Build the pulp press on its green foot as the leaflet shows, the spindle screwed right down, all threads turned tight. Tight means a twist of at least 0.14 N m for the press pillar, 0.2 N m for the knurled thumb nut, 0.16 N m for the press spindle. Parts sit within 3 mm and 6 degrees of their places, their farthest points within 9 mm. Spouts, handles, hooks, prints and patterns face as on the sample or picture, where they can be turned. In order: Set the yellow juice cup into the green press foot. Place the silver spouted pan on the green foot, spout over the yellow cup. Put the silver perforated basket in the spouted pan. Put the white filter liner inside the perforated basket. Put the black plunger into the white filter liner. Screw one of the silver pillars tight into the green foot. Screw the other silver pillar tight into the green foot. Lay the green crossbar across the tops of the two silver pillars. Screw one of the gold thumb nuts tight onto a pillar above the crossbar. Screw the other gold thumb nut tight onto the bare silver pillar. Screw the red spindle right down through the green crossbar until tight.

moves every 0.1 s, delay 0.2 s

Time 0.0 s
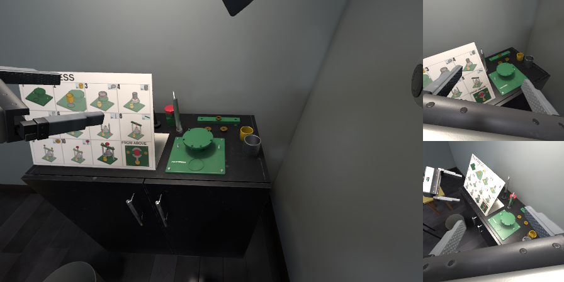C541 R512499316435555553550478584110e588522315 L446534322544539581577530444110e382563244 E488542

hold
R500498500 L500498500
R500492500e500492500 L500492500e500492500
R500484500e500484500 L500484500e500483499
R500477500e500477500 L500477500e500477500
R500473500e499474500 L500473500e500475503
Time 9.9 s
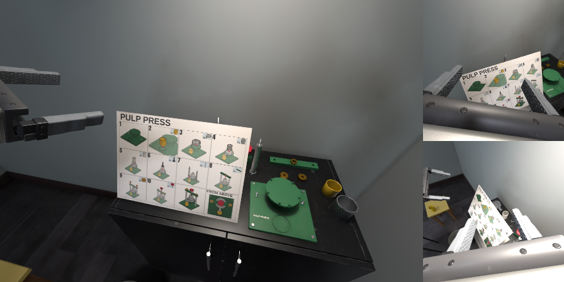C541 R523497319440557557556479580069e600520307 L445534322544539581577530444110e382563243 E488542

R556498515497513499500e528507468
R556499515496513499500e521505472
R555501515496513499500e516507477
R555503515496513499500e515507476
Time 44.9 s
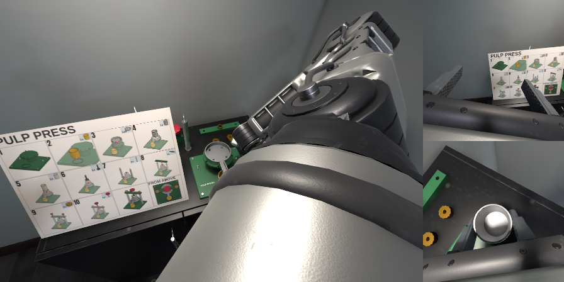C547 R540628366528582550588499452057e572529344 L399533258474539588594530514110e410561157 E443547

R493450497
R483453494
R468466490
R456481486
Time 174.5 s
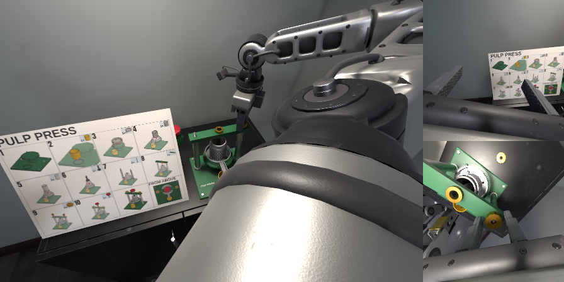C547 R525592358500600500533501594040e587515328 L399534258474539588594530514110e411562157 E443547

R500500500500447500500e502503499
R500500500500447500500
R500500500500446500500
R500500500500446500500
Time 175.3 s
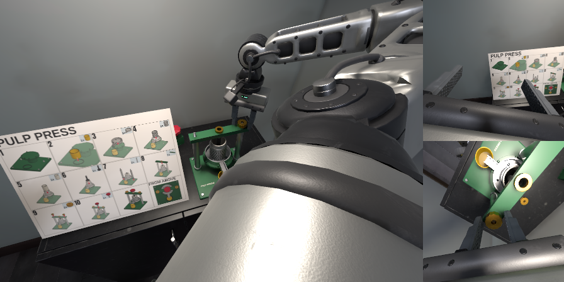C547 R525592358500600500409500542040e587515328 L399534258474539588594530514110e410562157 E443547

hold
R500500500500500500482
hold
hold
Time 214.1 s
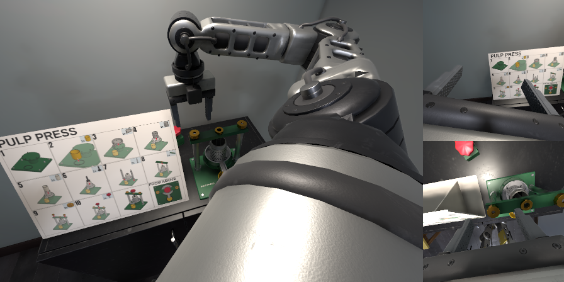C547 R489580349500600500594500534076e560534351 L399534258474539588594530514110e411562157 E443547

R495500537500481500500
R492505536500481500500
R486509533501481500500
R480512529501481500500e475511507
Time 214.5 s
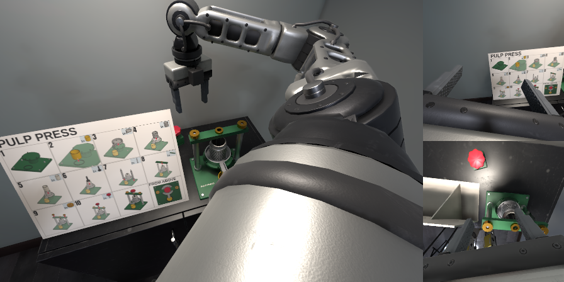C547 R487577364500600499579501561076e557535352 L399534258474539588594530514110e411562157 E443547

R475515523501480500500e473512506
R471517517501480500500
R471521513500481500500
R473524511500481500500
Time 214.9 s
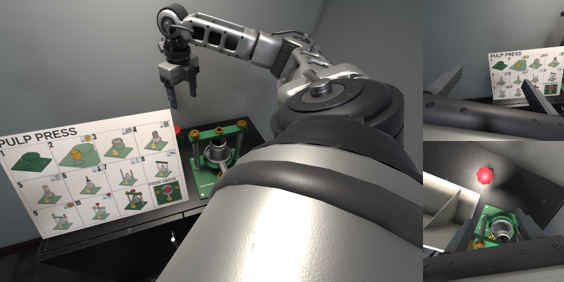C547 R479582375500600500562500578076e547540355 L399534258474539588594530514110e411562157 E443547

R478529509501481501500
R484532508501481501500
R490535507500481500500
R493536506500481500500
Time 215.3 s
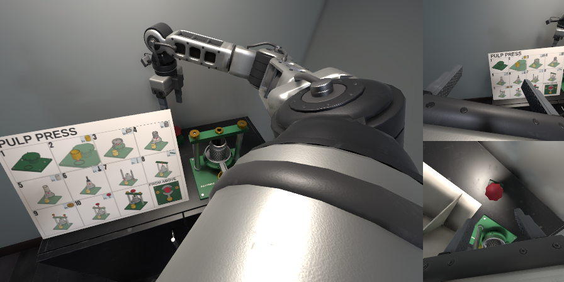C547 R467594380500600499534500594076e535547355 L399535258474539588594530514110e411562157 E443547

R496534504501483501500
R497529503501485501500
R498523503500488500500
R498517503500491500500
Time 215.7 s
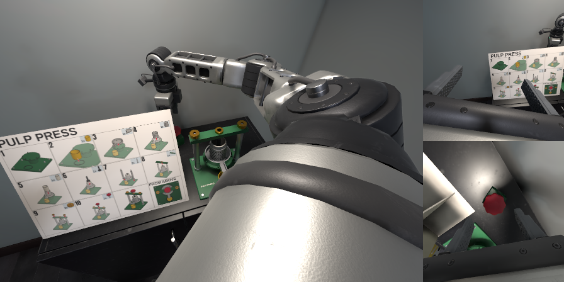C547 R465609382500600500508500600076e531551354 L399535258474539588594530514110e411562157 E443547

R499509501500495500500
R500503500
hold
hold
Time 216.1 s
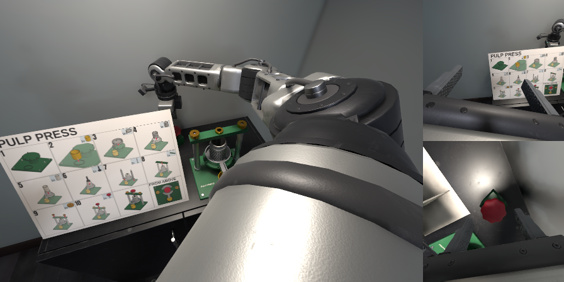C547 R464615383500600500497500600076e529554354 L399534258474539588594530514110e411562157 E443547

R500508500
R499516501501501500500
R499519501
R499516500
R500513500
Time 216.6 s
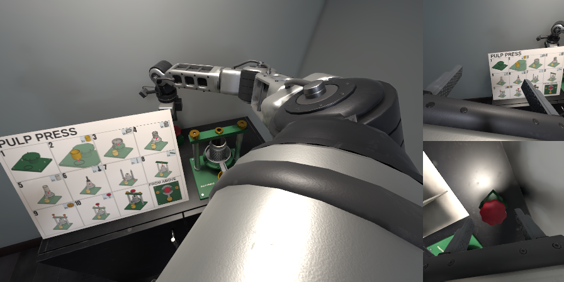C547 R464618383500600500497500600076e529555353 L399534258474539588594530514110e411562157 E443547

R500510500
R500506500
hold
hold
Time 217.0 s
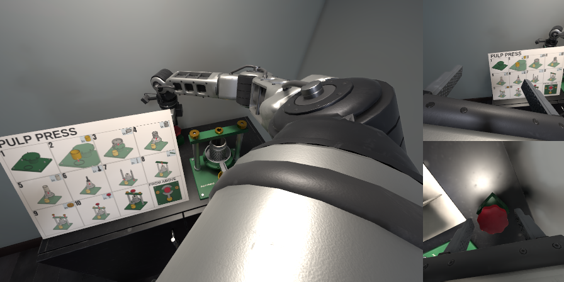C547 R464623383500600500498500600076e528557352 L399534258474539588594530514110e411562157 E443547

hold
R500500500500500500473
hold
hold
hold
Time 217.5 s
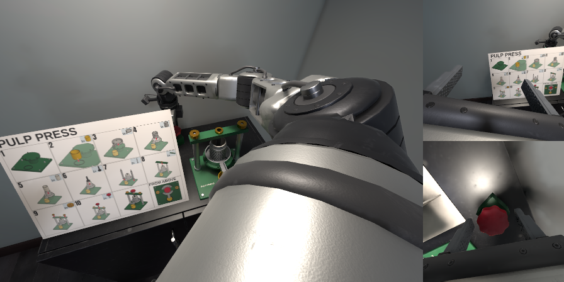C547 R464624383500600500498500600065e528557352 L399534258474539588594530514110e411562157 E443547

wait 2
R500490500
R501478500500499500500
R503464498500498501500
R508457494500495500500
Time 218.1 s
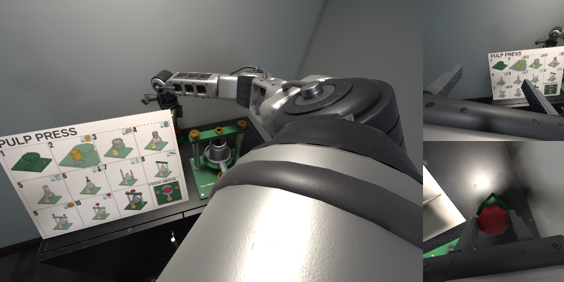C547 R464623383500600500498500600053e528557352 L399535258474539588594530514110e411562157 E443547

R517456488500489500500
R525460483499484500500
R531464478499482500500
R534467476500482500500
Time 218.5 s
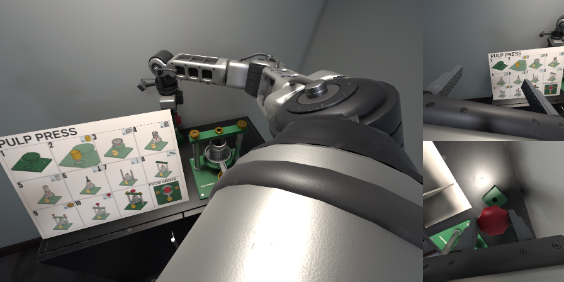C547 R466609382500600501492499600053e535550354 L399534258474539588594530514110e411562157 E443547

R535470475500482499500
R535471475499481499500
R536471475499481500500
R536471475499482500500
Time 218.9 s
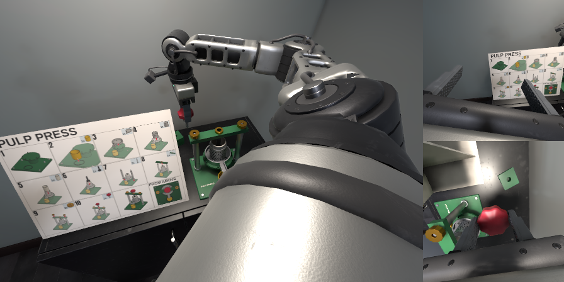C547 R481592371499600501463499593053e552540353 L399534258474539588594530514110e411562157 E443547

R534473476499483500500
R531475478499484500500
R527479480500486500500
R523484483500488500500
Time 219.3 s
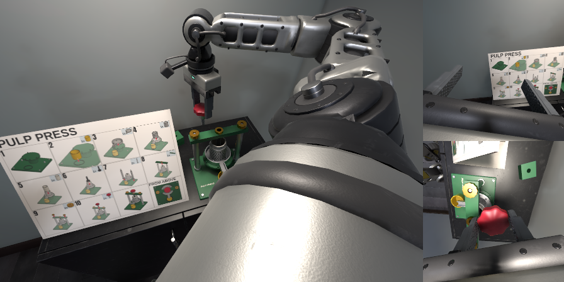C547 R496580361499600500440499580053e567527347 L399534258474539588594530514110e411562157 E443547

R517494488499493499500
R511503493499497499500
R505508497
R501508499
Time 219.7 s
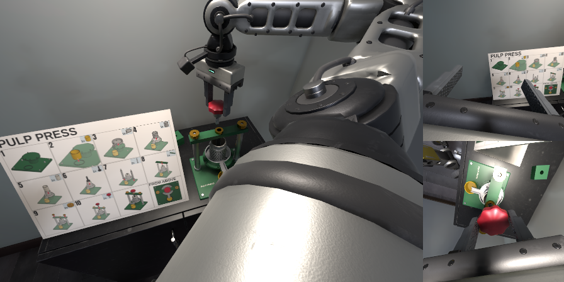C547 R506574354499600500428499569053e577518339 L399534258474539588594530514110e411562157 E443547

R500505500
hold
hold
hold
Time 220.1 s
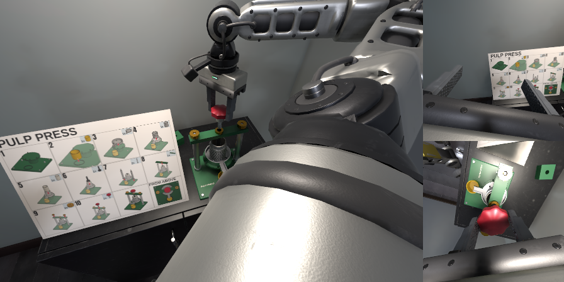C547 R507577353500600500427500568053e578517338 L399534258474539588594530514110e411562157 E443547

R499500500
R498501500501500500500
R497502500
R498504499
R500505500
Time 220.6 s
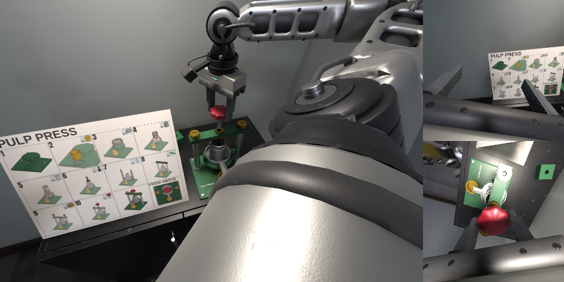C547 R507577353500600500427500568053e578517339 L399534258474539588594530514110e411562157 E443547

R500505500
R500504500
R500505500
R499505500
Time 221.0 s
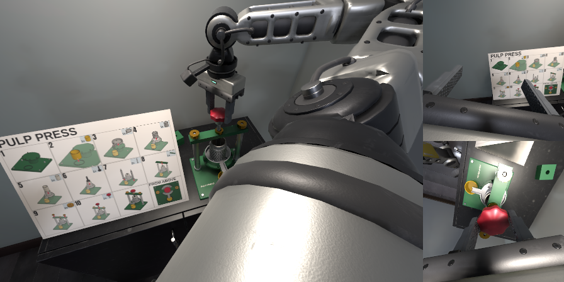C547 R507579353500600501427500568053e577518339 L399534258474539588594530514110e411562157 E443547

R499505500
R499505500
R499505500
R499503500
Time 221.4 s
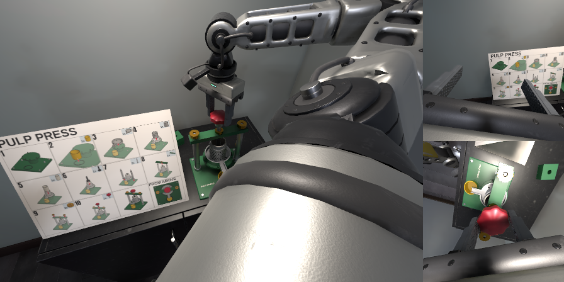C547 R507582353500600501427500568053e577518339 L399534258474539588594530514110e411562157 E443547

R499501500
R499500500
hold
hold
hold
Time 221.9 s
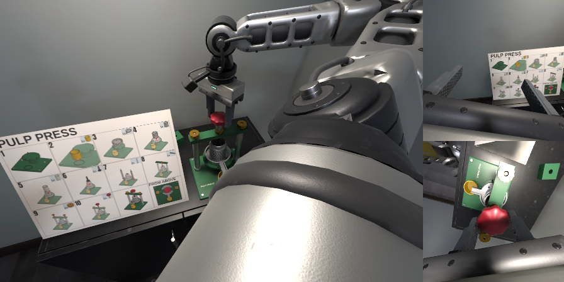C547 R507583353500600501427500568053e577518339 L399534258474539588594530514110e411562157 E443547

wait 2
R498500500500521501500
R498500500500542501500
R498500500500552501500
R498500500500553501500
R498500500500553501500
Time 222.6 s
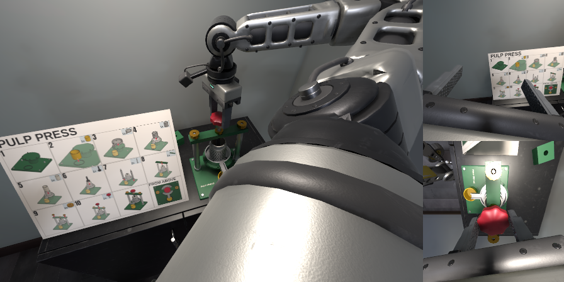C547 R507583353501600500450500587053e577517339 L399534258474539588594530514110e411562157 E443547

R498500499500553502500
R498500499501553502500
R498500500501553501500e501502500
R498500500500553501500
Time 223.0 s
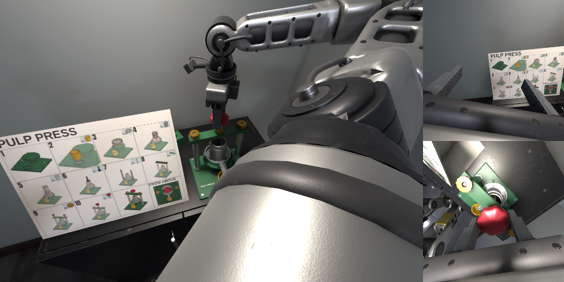C547 R507583353500600500534500594054e577517339 L399534258474539588594530514110e411562157 E443547

R498500499501553501500
R498500499501553501500
R498500499500552501500
R498500499500552501500
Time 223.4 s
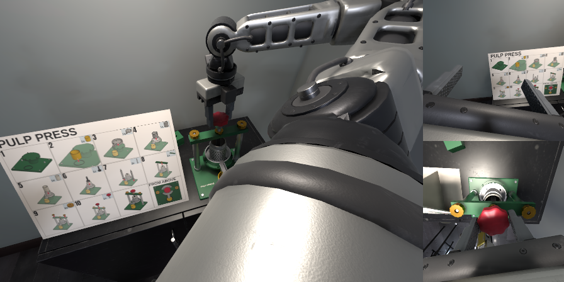C547 R507583353500600500590500544053e577517339 L399535258474539588594530514110e411562157 E443547

R498500499500553501500
R498500499500553501500
R498500499500553501500
R497500499501553501500e499504501
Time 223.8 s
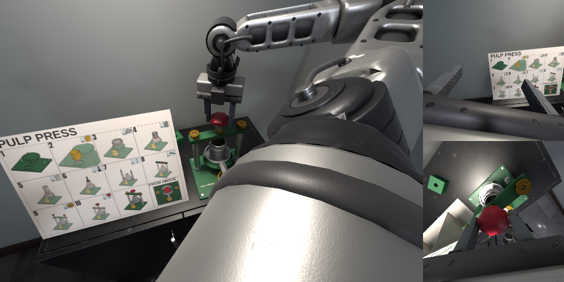C547 R507583353500600500598500479053e577516339 L399535258474539588594530514110e411562157 E443547

R497500499501553501500
R497500499500553501500
R497500499500549501500
R497500499501531501500
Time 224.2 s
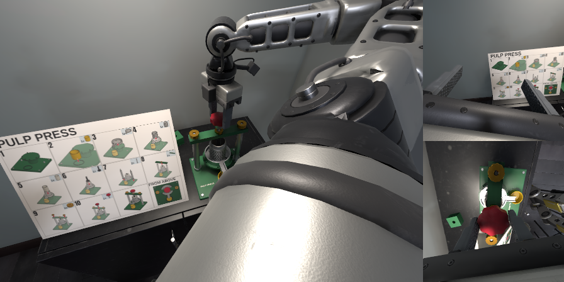C547 R507583353501600500547500412053e576517339 L399534258474539588594530514110e411562157 E443547

R497500500501512501500
hold
hold
R499499500500500500500
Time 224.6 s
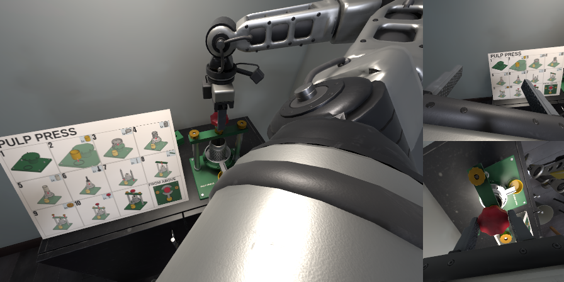C547 R507583353501600500512500401053e576516339 L399534258474539588594530514110e411562157 E443547

hold
hold
hold
R500499500
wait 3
R500500500500500500511
hold
hold
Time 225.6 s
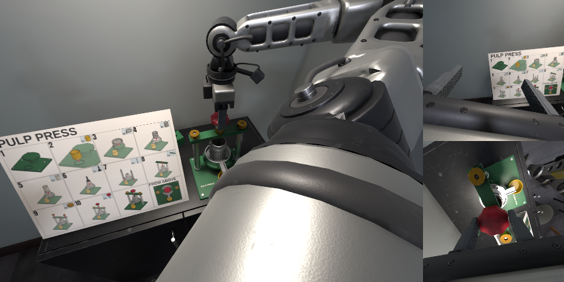C547 R507583353501600500512500401053e577516339 L399534258474539588594530514110e411562157 E443547

R500500500
R499500500500495500500
R498500500501475501500
R498500500501455501500
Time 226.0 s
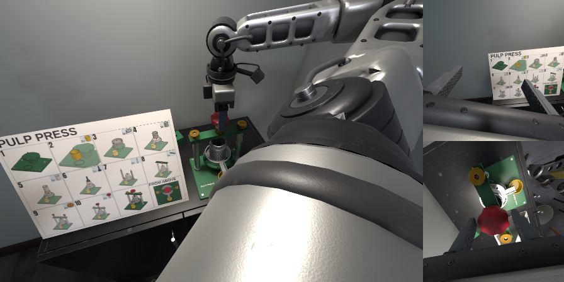C547 R507583353501600500512500401064e577516339 L399534258474539588594530514110e411562157 E443547

R499500499500446500500
R500500499500445499500
R500500500500444499500
R500500500500444500500
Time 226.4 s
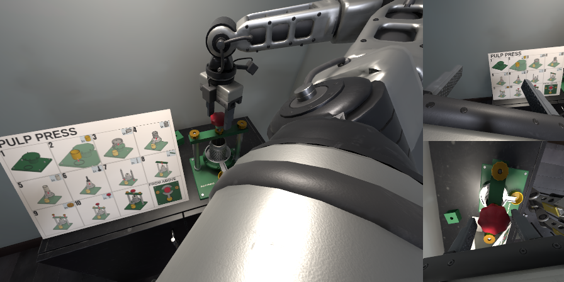C547 R507583353500600500569500428064e577516339 L399534258474539588594530514110e411562157 E443547

R500500500500444500500
R501500500500444500500e502502499
R500500500500444500500
R500500500500445500500
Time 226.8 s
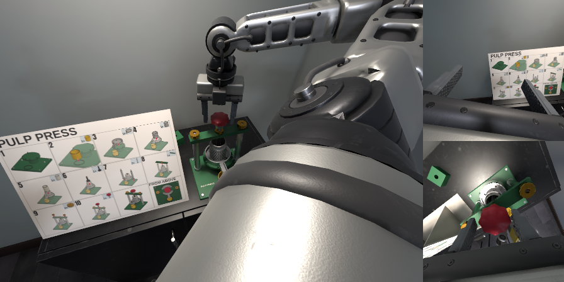C547 R507583353500600500600500502064e577516339 L399534258474539588594530514110e411562157 E443547

R500500500501444500500
R500500500501444500500
R500500500500444500500
R500500500500444499500
